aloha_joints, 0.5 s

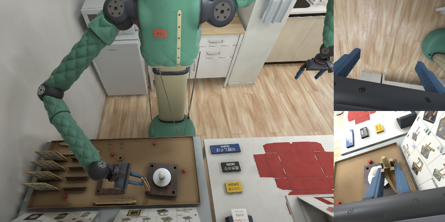R joints 47 48 -65 97 108 -49 117, 762 -129 253, 6 81 -58, 100 -7 0, 21. L joints 26 127 -91 114 115 -28 -29, 150 848 315, 0 0 -100, 0 -100 0, 110. Torso joints 944. Base. Camera 983 24 1146, -57 -4 -82, -2 100 -3
[0.449, 2.216, -1.583, 1.989, 2.015, -0.489, -0.502, 1.00, 0.817, 0.834, -1.128, 1.689, 1.889, -0.854, 2.049, 0.19, 0.944, 0.000, 0.000, 0.000]

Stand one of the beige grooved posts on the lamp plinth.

[0.449, 2.216, -1.583, 1.989, 2.015, -0.489, -0.502, 1.00, 0.800, 0.827, -1.125, 1.675, 1.892, -0.845, 2.024, 0.00, 0.944, 0.000, 0.000, 0.000]
